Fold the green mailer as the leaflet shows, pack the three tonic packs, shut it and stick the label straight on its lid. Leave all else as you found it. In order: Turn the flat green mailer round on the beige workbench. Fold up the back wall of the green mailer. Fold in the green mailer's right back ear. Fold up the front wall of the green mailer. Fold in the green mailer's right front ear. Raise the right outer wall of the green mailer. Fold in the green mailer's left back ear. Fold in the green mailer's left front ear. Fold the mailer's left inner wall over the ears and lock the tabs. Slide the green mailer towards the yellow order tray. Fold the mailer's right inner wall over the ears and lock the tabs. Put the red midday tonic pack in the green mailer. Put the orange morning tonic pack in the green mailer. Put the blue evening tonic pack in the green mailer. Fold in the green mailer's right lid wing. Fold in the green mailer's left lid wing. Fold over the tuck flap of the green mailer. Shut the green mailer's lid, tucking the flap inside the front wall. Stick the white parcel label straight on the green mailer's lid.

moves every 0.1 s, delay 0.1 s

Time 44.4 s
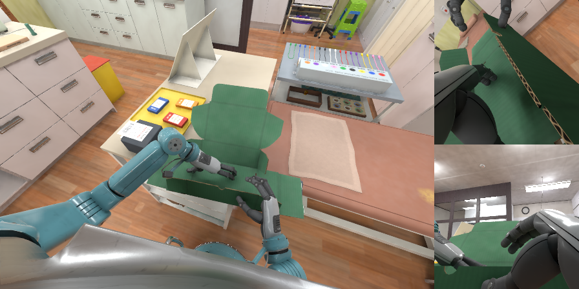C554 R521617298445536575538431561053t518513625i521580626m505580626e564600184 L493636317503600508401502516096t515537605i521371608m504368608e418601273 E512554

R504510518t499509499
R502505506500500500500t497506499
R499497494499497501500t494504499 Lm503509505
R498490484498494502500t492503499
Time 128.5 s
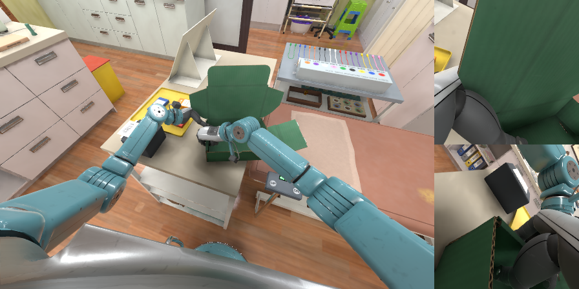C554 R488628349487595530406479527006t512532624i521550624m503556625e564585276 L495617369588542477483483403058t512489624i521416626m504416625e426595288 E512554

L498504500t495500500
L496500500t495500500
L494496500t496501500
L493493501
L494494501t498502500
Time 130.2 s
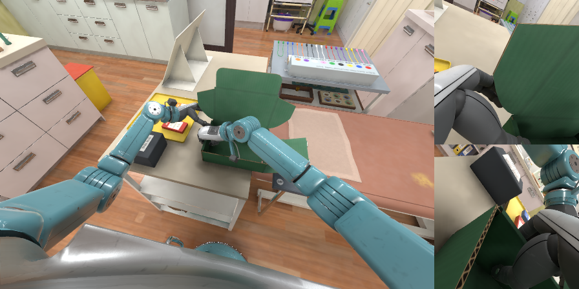C554 R489628349487595530406479527005t515532623i521551625m503553624e562585276 L492614369588542478483483403060t514491625i521416626m504416625e422594290 E512554

B507561452
B506558454
Rt502514496i499491496m501494497 B505552459
B504543466
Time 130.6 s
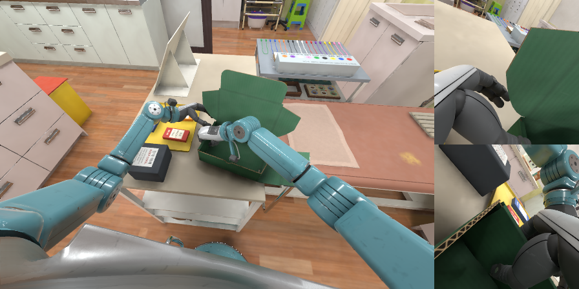C554 R489628349487595530406479527004t517533623i521553625m503552623e564585276 L492615369588542477483483403060t515491625i521416626m504416625e424594287 E512554

B503532474
B502520483
B501508493
Rt500514496i500490496m501495497
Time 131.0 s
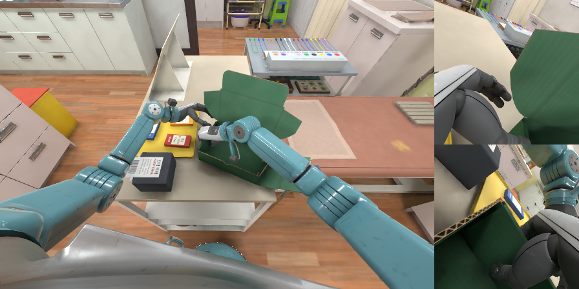C554 R489628349488595529406479528004t517533623i520552625m504552623e565585276 L492615369588542477483483403060t515491625i521416626m504416625e424594287 E512554

hold
hold
hold
hold
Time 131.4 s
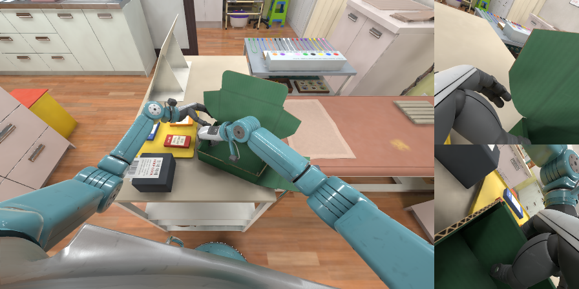C554 R489628349487595530406479528004t517533624i521553625m504552623e564585276 L492615369588542477483483403060t515491625i521416626m504416625e424594287 E512554

Rt499513496
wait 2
R500500500
B500501498
R500500500500499500500t498513496 L499500500500499500500 B499503496
Rt497508498i499493497m500497498 B498505494
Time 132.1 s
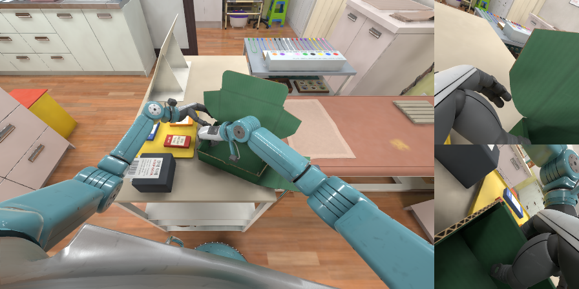C554 R489628349487595529406479527005t517533624i521553625m504552623e564585276 L492615369588542478484483403060t515491625i521416626m504416625e424594287 E512554

R499500500500498500500 L498500500500498500500 B498507493
Rt497508498 L498500500500498500500 B498508491
R499501501500497500500 L498500500500498500500 B498510489
R500500500500497500500 L498500500500497500500 B497511488
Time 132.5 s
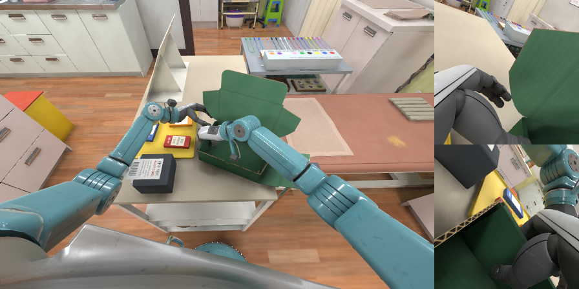C554 R488628349487595529405479525005t516532624i521553625m504552623e564584277 L491614369589542480486483402060t515491625i521416626m504416625e423595286 E512554

R500500500500497500500 L497500500500497500500 B497512487
R500501500500497500500 L497500500500497500500 B497513486
R500501500500497500500 L497501500500497500500 B497514484
R499500500500496500500 L497501500500497500500 B496514483
